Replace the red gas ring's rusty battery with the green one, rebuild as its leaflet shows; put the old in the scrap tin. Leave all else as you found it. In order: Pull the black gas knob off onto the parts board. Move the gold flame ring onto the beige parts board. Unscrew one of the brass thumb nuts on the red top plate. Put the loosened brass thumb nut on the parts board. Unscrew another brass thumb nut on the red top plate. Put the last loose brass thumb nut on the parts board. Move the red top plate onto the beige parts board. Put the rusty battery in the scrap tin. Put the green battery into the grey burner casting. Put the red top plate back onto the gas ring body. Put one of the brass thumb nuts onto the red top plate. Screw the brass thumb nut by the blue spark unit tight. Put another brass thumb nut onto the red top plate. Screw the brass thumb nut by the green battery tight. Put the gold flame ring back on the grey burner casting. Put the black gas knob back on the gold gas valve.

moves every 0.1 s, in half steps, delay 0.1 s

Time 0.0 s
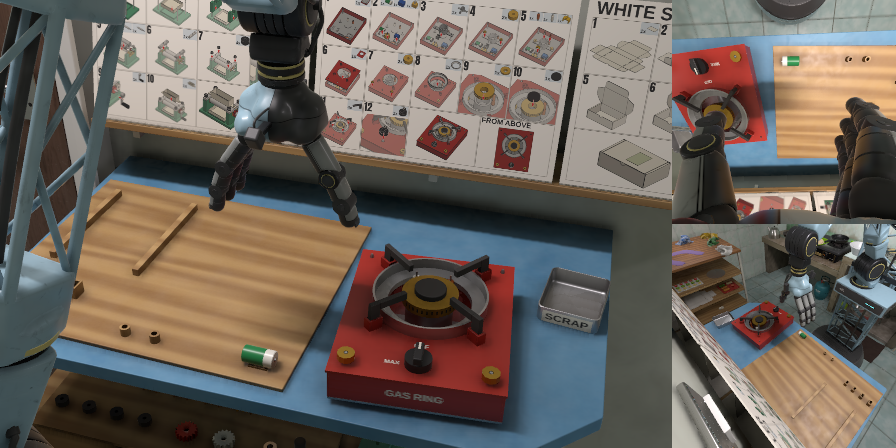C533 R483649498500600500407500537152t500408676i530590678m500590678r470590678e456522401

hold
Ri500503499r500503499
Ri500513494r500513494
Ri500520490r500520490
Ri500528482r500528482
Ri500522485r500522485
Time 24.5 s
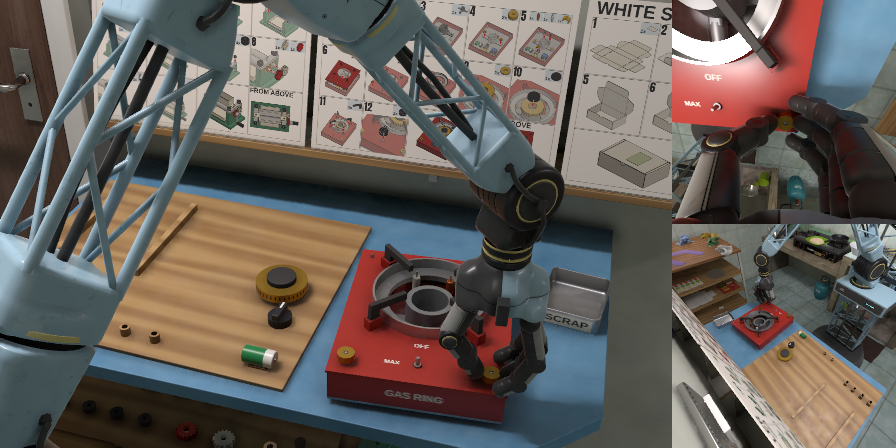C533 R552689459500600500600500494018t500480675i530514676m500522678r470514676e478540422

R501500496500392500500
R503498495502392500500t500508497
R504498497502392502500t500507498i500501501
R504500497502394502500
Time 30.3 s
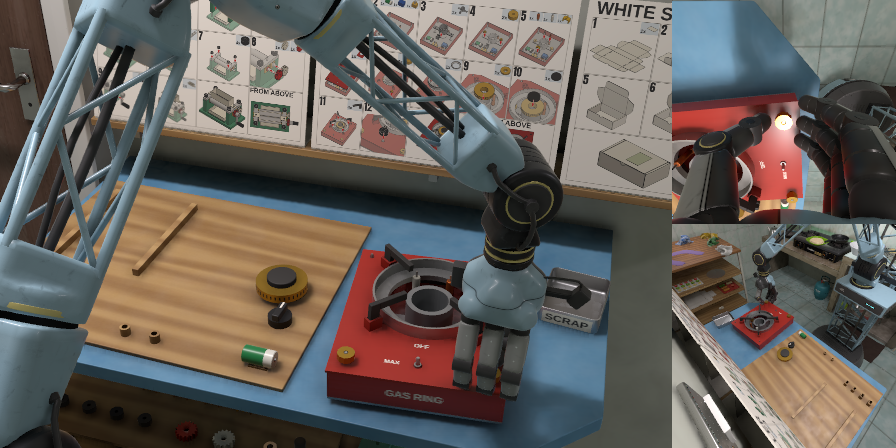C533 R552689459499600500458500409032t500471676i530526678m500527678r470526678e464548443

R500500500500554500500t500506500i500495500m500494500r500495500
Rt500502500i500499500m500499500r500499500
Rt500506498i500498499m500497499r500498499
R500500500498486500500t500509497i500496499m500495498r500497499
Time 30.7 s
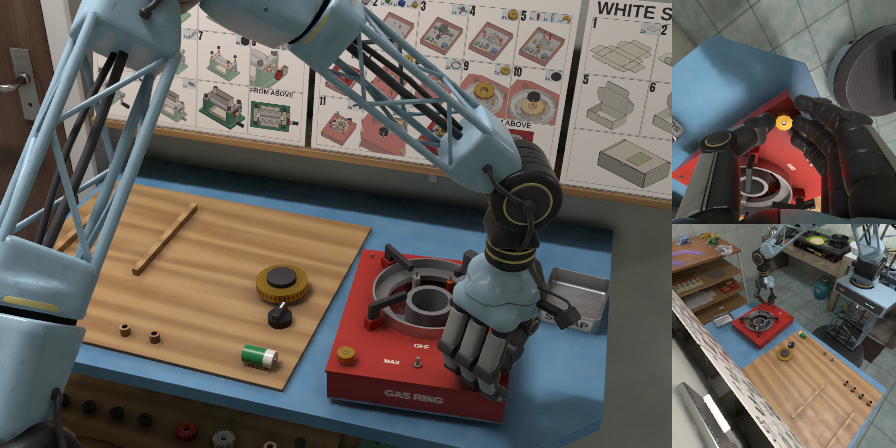C533 R552689459499600501424500435021t500477676i530521678m500521679r470521678e461551448

R500500500500452500500t500512495i500495498m500493497r500495498
R500500498500418500500
R498500498502400500500i500496499m500492498r500496499
R496498499502396500500
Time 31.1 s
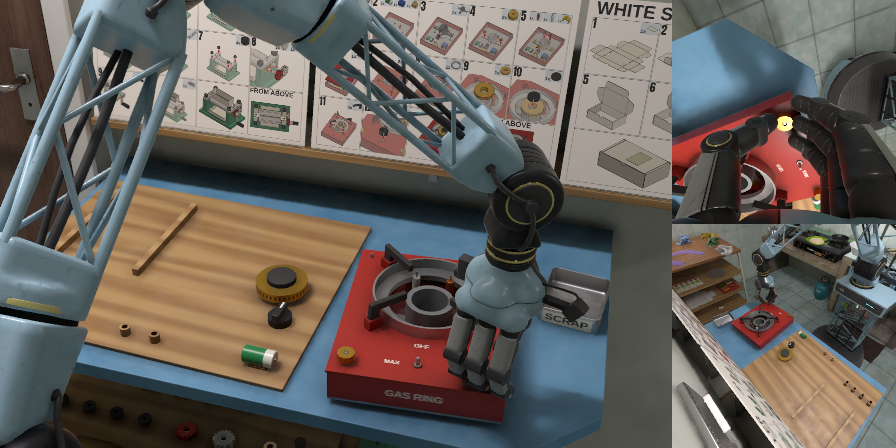C533 R553689459499600500447500415018t500479675i530517677m500521678r470517676e463549445

R498498498502394500500
R498498498500394500500t500510497
R498500498500396500500
R497498496500396502500
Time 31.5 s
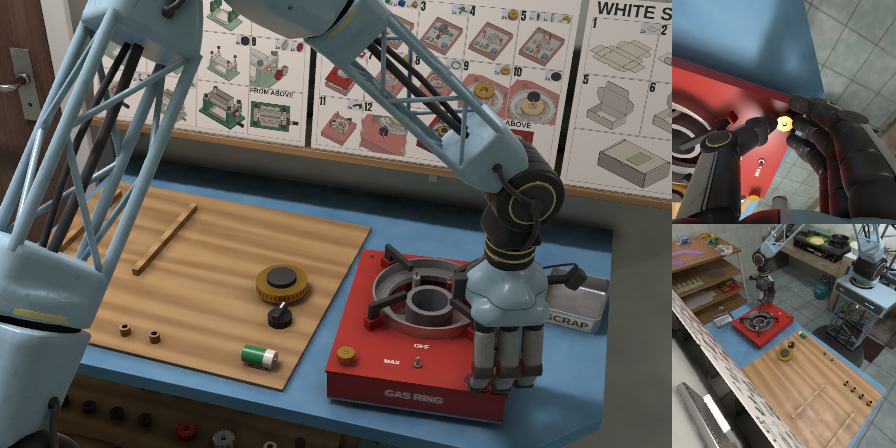C533 R553689459500600500517500401018t500479675i530514676m500521678r470515676e468544436

R497500496502396502500m500491497
R497500496502396502500t500509497m500492497
R497498496502396500500t500508498i500501501m500493498r500501501
R499500496500394500500t500507498
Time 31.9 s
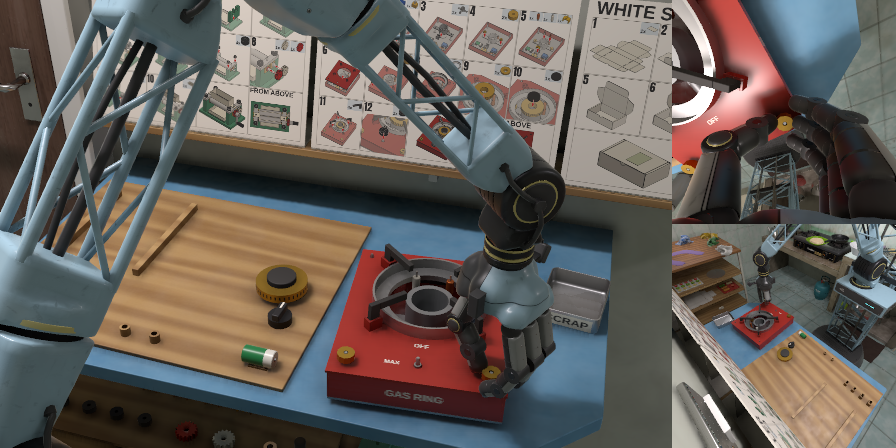C533 R552689459500600500578500437018t500479676i530514676m500521678r470515676e474541428

R499500496500392500500t500506498i500502501m500494499r500501501
R501500496500392502500t500505498r500502500
R501500496502392502500t500503499i500502501m500495499
R502500498502392502500t500502500i500503501m500496499r500503501
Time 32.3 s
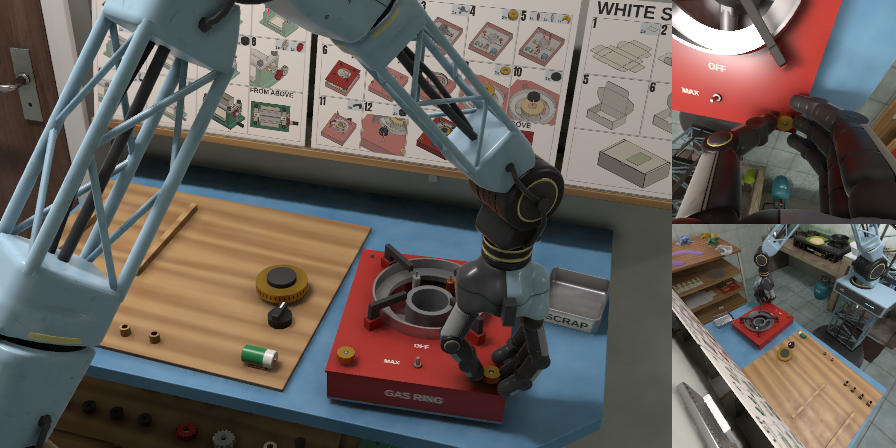C533 R552689459500600500599500516019t500479676i530516677m500521679r470517677e481539419

R502500498502392502500t500501500
R502500498500390500500t500502499
R502500498502390500500t500502499i500501500
R500500500502392500500t500502499
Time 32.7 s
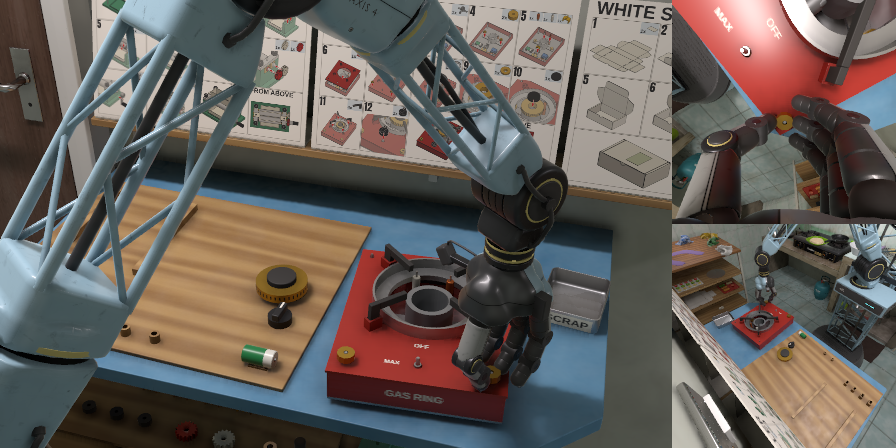C533 R552689459500600500560500580020t500478676i530518678m500521679r470519678e486538411

R500500500500394502500
R500500500500394502500t500504498i500499499m500495498
R500500500500392500500m500494498r500499499
R500498500502392500500t500505498
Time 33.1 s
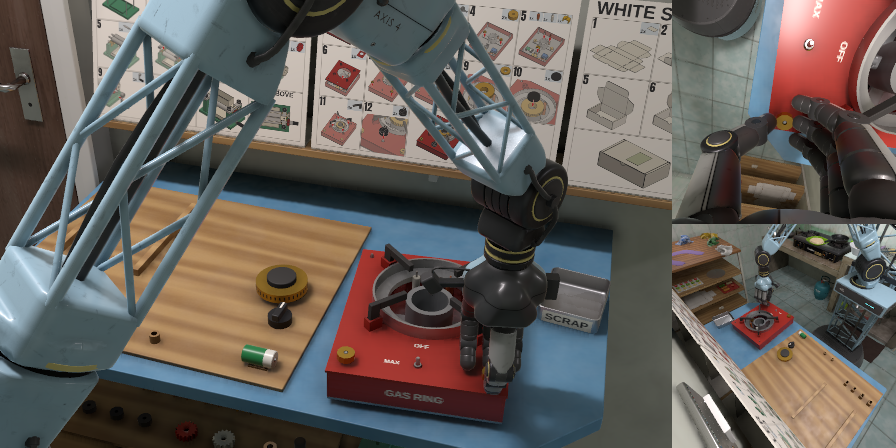C533 R552689459499600500498500600020t500478676i530518678m500521679r470519678e491539405

R500498500502392500500t500507498i500498500m500492498r500497499
R502498500502394502500t500510497i500497499m500491497r500497499
R500498500500394500500t500511496m500490497r500497499
R500500500500394500500t500509497
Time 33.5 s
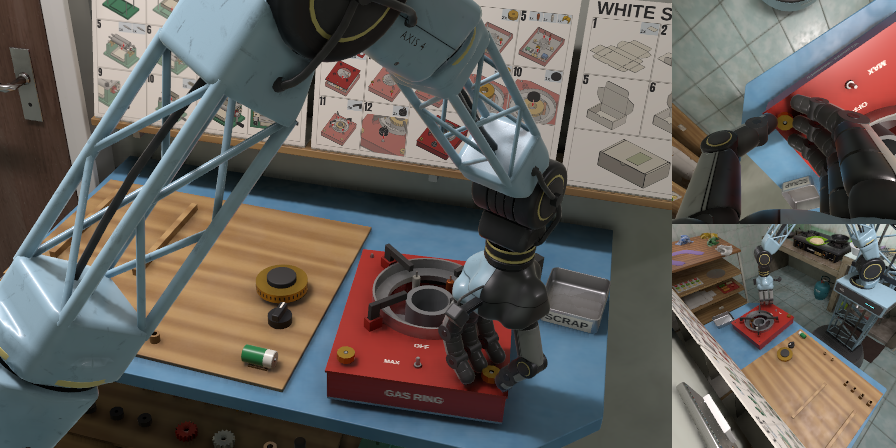C533 R553689459499600500423499564019t500480676i530516677m500522679r470516677e498540396

R498498502502392500500t500507498m500491498
R498498500502392502500t500505499i500501501m500492498r500501501
R498498500502398500500t500504499m500494499
R500500500500432500500t500502499i500501500m500498499r500501500
